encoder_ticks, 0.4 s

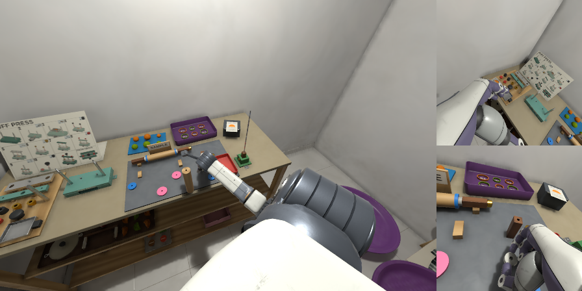R joints 4 22 2 95 -3 -68 70, 548 -417 51, 27 15 -95, 49 -87 0, 10, tips 18 29 106, 18 64 108, 6 45 65, -10 42 59, -22 41 53. L joints 33 52 4 123 61 -88 90, 540 297 466, 39 -71 -58, -79 -58 18, 96, tips 15 12 123, 21 -106 124, 4 -106 125, -13 -107 122, -28 -104 102. Torso joints 806. Base. Head -49 42. Camera 105 -63 723, 49 -56 -67, -75 -66 0
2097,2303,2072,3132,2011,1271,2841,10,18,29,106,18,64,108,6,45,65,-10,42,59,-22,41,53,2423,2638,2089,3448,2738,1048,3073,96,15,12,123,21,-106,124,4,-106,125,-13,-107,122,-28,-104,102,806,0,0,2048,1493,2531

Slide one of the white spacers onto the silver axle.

2037,2355,2158,3322,2073,1114,2830,0,17,32,104,19,58,105,6,45,63,-10,43,56,-21,41,52,2424,2638,2089,3447,2737,1047,3073,96,15,12,123,21,-106,124,4,-106,125,-13,-107,122,-28,-104,102,806,0,0,2048,1493,2531
